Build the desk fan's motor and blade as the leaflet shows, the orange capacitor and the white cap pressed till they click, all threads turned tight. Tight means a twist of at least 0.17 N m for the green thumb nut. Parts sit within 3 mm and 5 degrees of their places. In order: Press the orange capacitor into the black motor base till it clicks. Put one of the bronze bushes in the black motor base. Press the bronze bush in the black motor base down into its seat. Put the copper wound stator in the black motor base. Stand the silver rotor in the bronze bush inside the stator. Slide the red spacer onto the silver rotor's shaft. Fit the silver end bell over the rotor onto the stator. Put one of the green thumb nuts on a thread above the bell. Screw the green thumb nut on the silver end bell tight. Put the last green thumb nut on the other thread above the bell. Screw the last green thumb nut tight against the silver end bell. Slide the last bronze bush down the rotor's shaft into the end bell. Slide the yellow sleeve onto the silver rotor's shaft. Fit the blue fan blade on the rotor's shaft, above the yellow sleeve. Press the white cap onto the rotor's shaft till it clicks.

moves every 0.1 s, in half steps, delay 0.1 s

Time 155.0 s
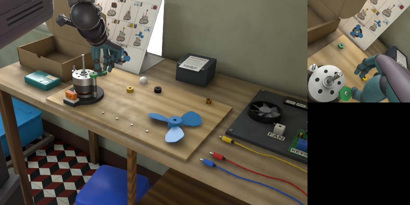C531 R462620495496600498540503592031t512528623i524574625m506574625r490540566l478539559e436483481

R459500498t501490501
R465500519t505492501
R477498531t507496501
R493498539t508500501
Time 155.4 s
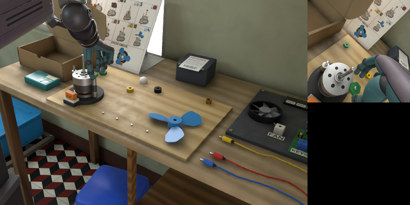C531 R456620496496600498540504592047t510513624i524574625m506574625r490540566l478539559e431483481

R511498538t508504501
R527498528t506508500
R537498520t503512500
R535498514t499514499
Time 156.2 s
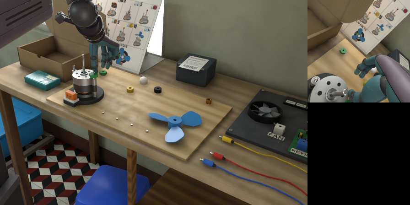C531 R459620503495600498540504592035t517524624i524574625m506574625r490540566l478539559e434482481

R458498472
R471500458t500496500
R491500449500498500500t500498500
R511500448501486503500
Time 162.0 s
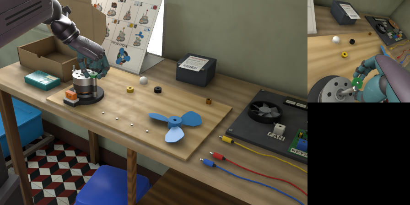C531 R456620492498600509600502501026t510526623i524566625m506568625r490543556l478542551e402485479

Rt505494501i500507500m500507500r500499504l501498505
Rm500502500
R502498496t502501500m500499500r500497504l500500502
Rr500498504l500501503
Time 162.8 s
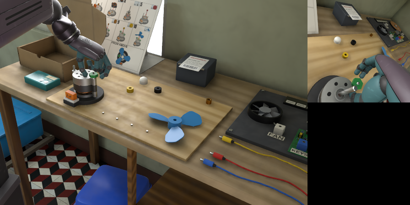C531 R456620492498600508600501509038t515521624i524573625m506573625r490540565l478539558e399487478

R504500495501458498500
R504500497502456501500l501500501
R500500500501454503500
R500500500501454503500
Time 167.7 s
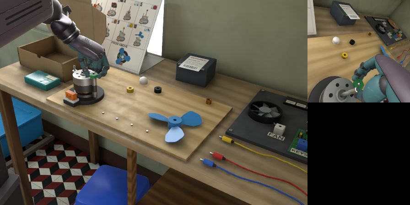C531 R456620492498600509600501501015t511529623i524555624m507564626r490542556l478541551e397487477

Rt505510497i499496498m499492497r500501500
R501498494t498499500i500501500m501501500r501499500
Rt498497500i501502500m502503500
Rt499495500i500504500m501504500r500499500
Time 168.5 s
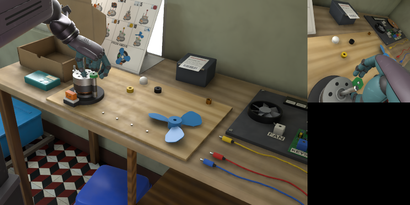C531 R456620492498600509600502500052t513515624i525581625m507582625r490540561l478540555e398487478

Ri499498501r500500502l500500502
R503498499i499494501m500497500r500500502
R503488499t501500500r500500502l501500502
R503474499r500500502
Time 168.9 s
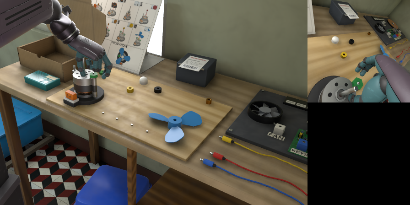C531 R456620492498600509600502500050t514515624i524579626m507579626r490540563l478540557e398486478

R502448496r500500502l501500502
R502424496r500500502
R502404501
R502394505l500500501
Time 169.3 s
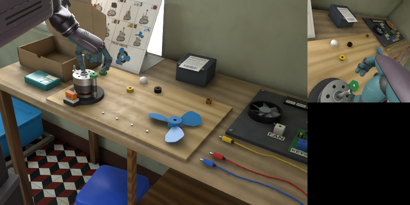C531 R456611492498600509600502500049t515515624i524579625m507579625r490540565l479539559e402474475

R503394517
R503398532e561398458
R504408557498496499500
R503420583495492497500
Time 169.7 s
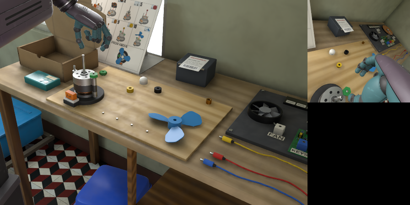C531 R456593496499600509600501500049t515515624i524579625m507579625r490541566l478539559e412456468

R504438605493490497500
R503456621493490497500
R504474630492490498500e545526521
R503486631492490498500
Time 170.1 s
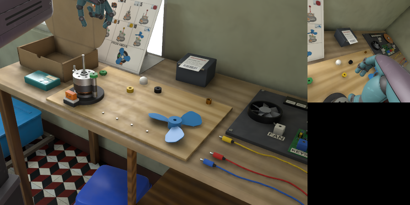C531 R457583517500600504600499506049t515515624i524579625m507579625r490541566l478539559e422454468

R502506624493490497500
R502526609495492497500
R501558573
R503584537
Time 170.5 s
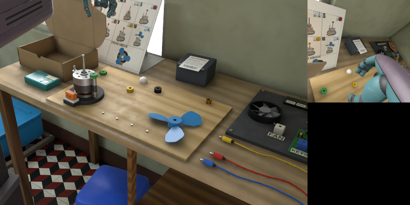C531 R457585535502600500599499511049t515515624i524579625m507579625r490541566l478539559e427466475

R502602510e490588535
R500608500
R499610497
R501610498
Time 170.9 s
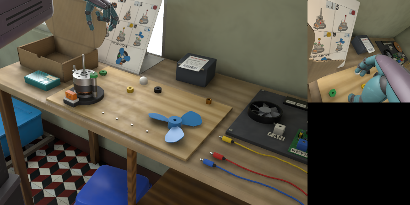C531 R457604538501600500599499511049t515515624i524579625m507579625r490541566l478539559e426481481

R502610496
R502610496e492604516
R502606496
R502600496
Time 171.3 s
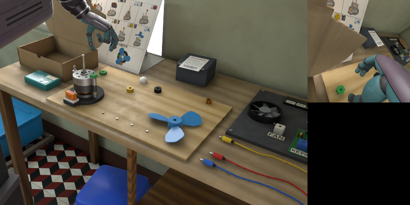C531 R457621538502600500599498511049t515515624i524579625m507579625r490541566l478539559e425498484

R501582498
R501560498
R501532498
hold
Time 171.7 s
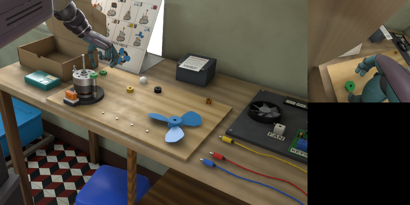C531 R457635538502600500599498511049t515515624i524579625m507579625r490541566l478539559e425509484

R502502496500498500500
hold
hold
R501498498
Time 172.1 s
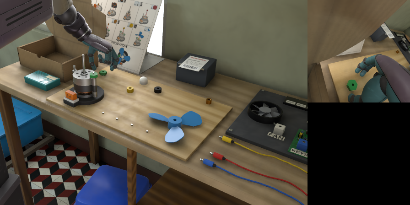C531 R457636538502600500599498512049t515515624i524579625m507579625r490541566l478539559e425510484

R501504498t500505500i500495500m500495500
R501514498
R501524498503500499500i500495500m500495500
R504526497t500504500i500495500m500495500
R501522498t500504500i500495500m500495500
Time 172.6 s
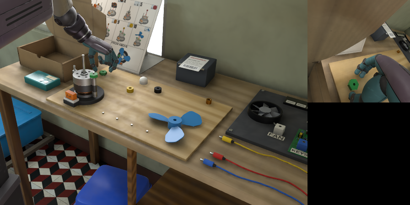C531 R457638538502600500599498512039t515519624i524574625m507574625r490541566l478539559e425513484

Rt500504500i500495500m500495500
Rt500504500i500495500m500495500
Rt500504500i500495500m500495500
Rt500505500i500495500m500495500
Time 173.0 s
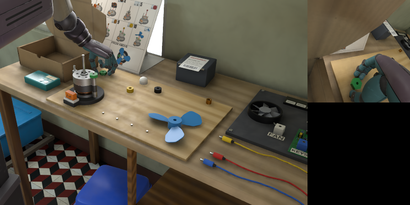C531 R457641538502600501599498512028t515523625i524567626m507567625r490541566l478539559e425515483

Rt500505500i500495500m500495500
R504500497t500506500i500495500m500495500
Rt500502500i500494500m500497500
Rt500503499i500498499m500499499
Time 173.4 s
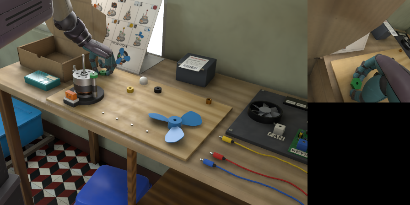C531 R457640538502600501599498512023t515525625i524562626m507563626r490541566l478539559e425515483

Rt501508498i500498499m500497499
Rt501513497i499497499m499496498r500500497l501500498
Rt501516497i499495499m499494498
R502498496r500500497l501500497
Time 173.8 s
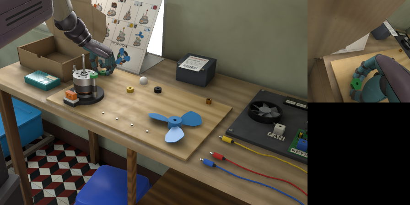C531 R457641538502600501599498512021t515526625i524561626m506562625r490541565l479539558e425515483

R502488496t501514497i499494498r500500497
R503472499l501500498
R500444500500500500500m500493497r500500497l500500498e492446503
R501418498
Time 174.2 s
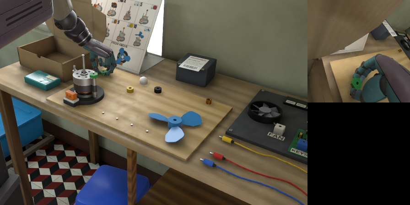C531 R457638538502600501599498512020t515527625i524561626m506562626r490540561l479539556e425511484

R501396498r500500497l500500498
R502388496
R502384496r500501497l500501498
R502384496e505398485
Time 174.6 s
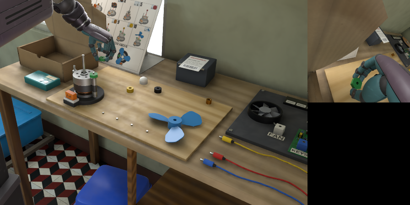C531 R457621538502600501599498512020t515527625i524561626m506562625r490540559l479540553e425493483

R501384498e502404481
R501384498i499493498r500501499l500501499e505406476
R501384498e506408472
R500388496e508414468
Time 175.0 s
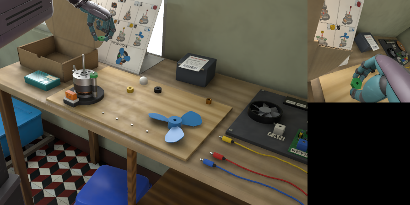C531 R457602538502600501599498512020t515527625i524561626m506562625r490541557l478541552e425476479

R497406488500496500500t500513497r499501499l500501499e504424469
R492432479500490500500e497438472
R489460475500478500500e491450476
R489480477500466500500e487462481
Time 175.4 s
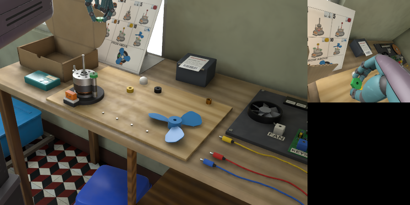C531 R456586535502600501599498517020t514527625i524561626m506562625r490542556l478542551e425464474

R490494478500456500500e483470483
R490502478500454500500e478476485
R489504475500452500500e473482487
R488508474500452500500e463488489
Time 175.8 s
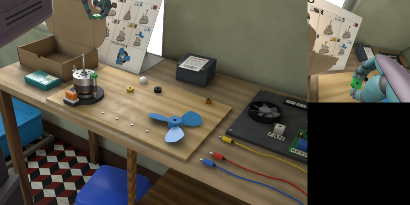C531 R454586533502600502592498539020t514527625i524561626m506562625r490542556l478542551e421459472

R489510473500452500500e453494491
R489512473500454500500
R489514471500456500500e469502496
R489514471497460501500e516496499
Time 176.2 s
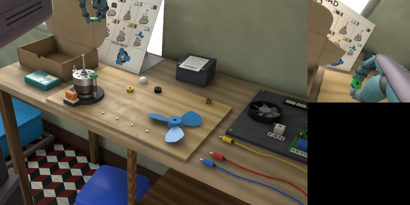C531 R452588529502600502578497563020t514527625i524561626m506562625r490542556l478542551e413459470

R489516471497460501500e568488501
R489516473499456502500e599488500
R486516474502452501500e609492498
R484516473502452501500e611500494
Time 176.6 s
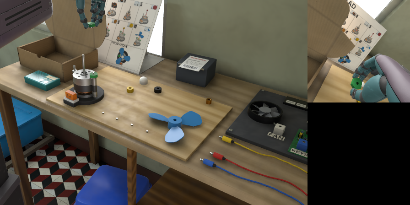C531 R450591523501600501557498582020t514527625i524561626m506562625r490542556l478542551e427457470

R484516473502452501500e605506492
R484518473502452501500t502514497m500494498r500501500
R484518473502452501500
R484518473501452503500
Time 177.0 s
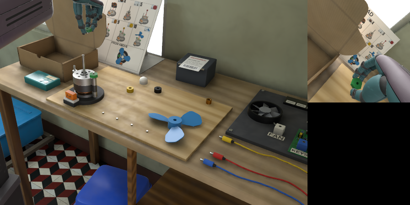C531 R447594519501600502532498595020t514527625i524561626m506562626r490543556l478542551e443458469

R485518471501452503500
R487518472500452500500
R489516473500452500500
R489514477500452500500
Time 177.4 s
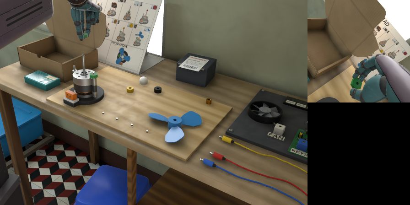C531 R444598515500600502505498600020t515527625i524561626m506562626r490543556l478542551e456461466

R489514477499452502500
R490514480502452501500
R491514481502454501500
R492514483500454500500
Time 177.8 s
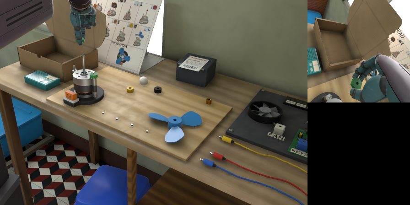C531 R442600511500600502477498597020t515527625i524561626m506562626r490543556l478542551e469466462

R492512483499454502500
R492510483499452502500
R493512481502456501500
R493516481502464501500
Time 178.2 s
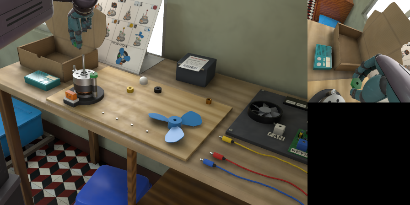C531 R441603509499600501451498587020t515527625i524561626m506562626r490543556l478542551e484473454

R488530474500476500500
R483548470500486500500
R482554472
R487550481
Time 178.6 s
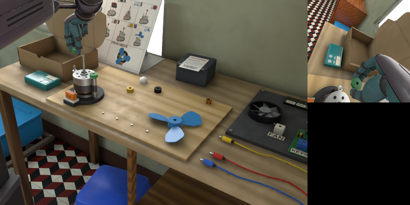C531 R439608505499600501442498582020t515527625i524561626m506562626r490543556l478542551e489481453

R496532489
R498516495
hold
hold
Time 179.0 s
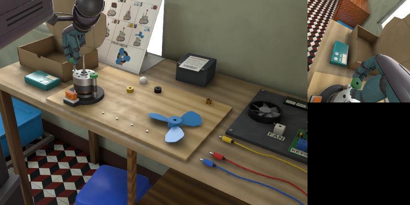C531 R438614504498600501442498581020t515527625i524561626m506562626r490543556l478542551e488484455

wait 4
R498500499
hold
hold
hold
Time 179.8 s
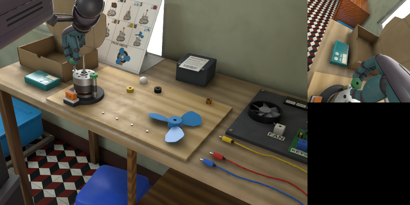C531 R438614504499600501442498581020t515527625i524561626m506562626r490543556l478542551e488484455

R501502498
R501508498501500498500
R501512498
R499514497
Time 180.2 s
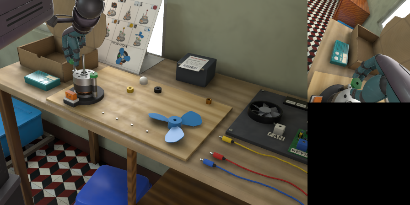C531 R438615504499600502442498581020t515527625i524561626m506562626r490543556l478542551e487485456

R499514497
R499516497
R501520498
R501518498
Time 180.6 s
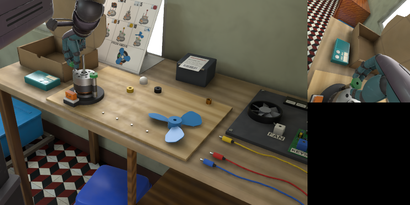C531 R438618504499600501442498581020t515527625i524561626m506562626r490543556l478542551e487488457

hold
hold
Rt503514496i498493497
hold
hold
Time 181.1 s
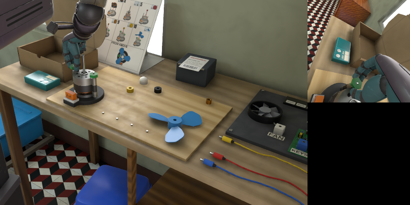C531 R438619503499600502442498581020t515527625i524561625m506562626r490543556l478542551e487489457

Rt502512497i499494498m500495498
Rt501506499i499497499m500497499
R498500499t499500500i500499500m500500501
R499500502500494496500t500498500i500502500m500502500
R498502504497486488500t500496500i500504500m500504500
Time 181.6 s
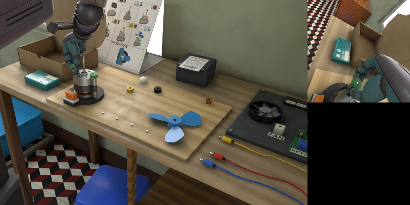C531 R438619504499600502442498581022t515525625i524562625m506562626r490543556l478542551e486489458

R499502506495478482500t500491499i500512500m500513499r500499502l500499501
R497502507495474478500i500513500r500500504l501498505
R496500509496476480500t500497500i500509500m500508500r500499505l500499503
R492500512i500503500m500502500r500497505l501498505
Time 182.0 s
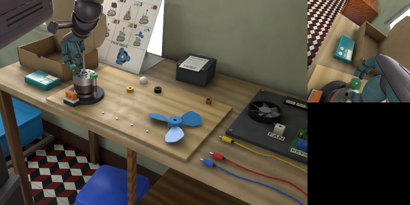C531 R438620505509600500432507573041t515518624i524574625m506574625r490543559l478541553e480485463

R486498507498494495500t500502500r500497504l500500503
R477500492r500499504
R469500486r500500502l500500502
R459500488r500500502
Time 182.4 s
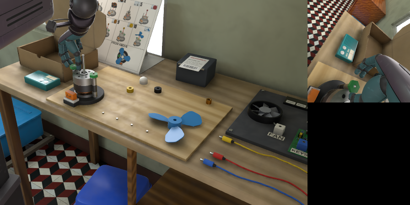C531 R436620505513599499429510570043t513517624i524575625m506575625r490540564l478540557e474484466

R457498502t503504500r500500502
R462498520t503506500l501500501
R478498534t502508500
R497498540t500509499
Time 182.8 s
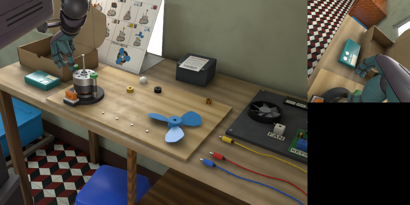C531 R429620507513599499429510570044t518516625i524575625m506575625r490540566l479540559e468483470

R514498537t498508499l500499501
R530498530t495505499
R539500511t493500500
R544500496
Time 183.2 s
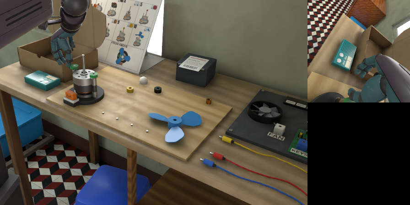C531 R431620512513599499430510570034t519526623i524575625m506575625r490540566l478539560e473486468

R537500478t494494501
R526500464t497491501
R505500456t499490501
R487500457t502490501
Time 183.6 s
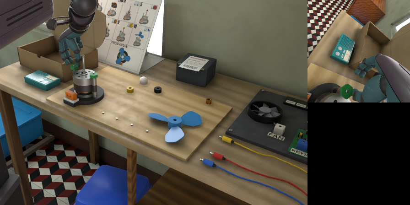C531 R437620508513599499429510570037t509522624i524575625m506575625r490540566l478539560e478486465

R471500467t505493501
R462500482t507496501
R458500500t507500500
R463500518t506504500
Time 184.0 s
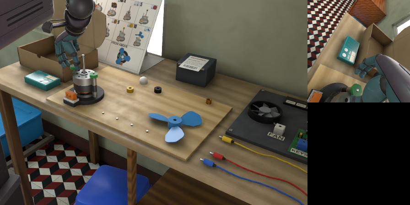C531 R432620505513599499429510570049t514511625i524575625m506575625r490540566l478539560e470483469

R477500531t504507500
R495498540t502509500
R511498538t499510499
R529498531t495509499
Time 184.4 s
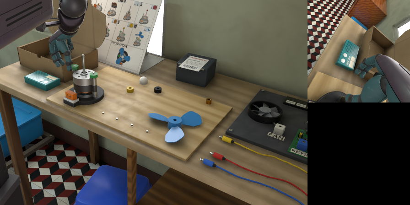C531 R429620510513599498430510570042t524518625i524575625m506575625r490540566l478539560e469485470

R542500515t492505499
R546500497t491501500
R538500476t492496501
R527502462t494492501
